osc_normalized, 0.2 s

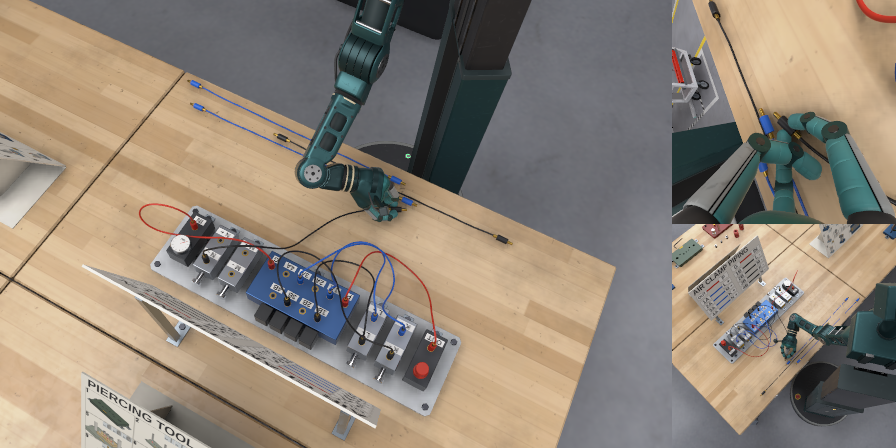R 79 329 21, -61 4 -79, 79 -6 -62, 21, tips 0 30 106, 13 7 153, -11 6 152. Base. Camera 272 968 1233, -4 -44 -90, -100 4 2

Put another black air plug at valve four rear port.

[0.048, 0.011, 0.115, 0.012, -0.019, -0.007, 0.91, 0.000, 0.000, 0.000, 0.000, 0.000, 0.000, 0.000, 0.000, 0.000, 0.000, 0.000, 0.000]
